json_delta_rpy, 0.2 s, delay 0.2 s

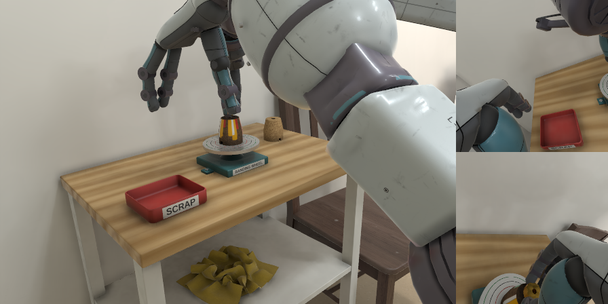R 773 181 145, 0 0 -100, 39 -92 0, 19, tips 22 40 152, 30 80 154, 5 79 153. L 687 445 221, 0 0 -100, -100 0 0, 119, tips 22 14 152, 30 -130 154, 6 -130 154. Camera 335 946 347, 47 -81 -34, -87 -49 -5

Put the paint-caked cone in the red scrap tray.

{"right": {"position": {"x": 0.0, "y": 0.3, "z": 2.4}, "rotation": {"roll": 0.0, "pitch": 0.0, "yaw": 0.5}, "grip": 0.02, "thumb": {"thumb_x": -0.3, "thumb_y": -4.9, "thumb_z": 2.7}, "index": {"index_x": 0.2, "index_y": 4.0, "index_z": 1.5}, "middle": {"middle_x": -0.6, "middle_y": 2.2, "middle_z": 0.9}}, "left": {"grip": 0.94, "thumb": {"thumb_x": 0.0, "thumb_y": -6.7, "thumb_z": 1.1}, "index": {"index_x": 0.0, "index_y": 5.5, "index_z": 1.1}, "middle": {"middle_x": 0.0, "middle_y": 5.7, "middle_z": 0.0}}}
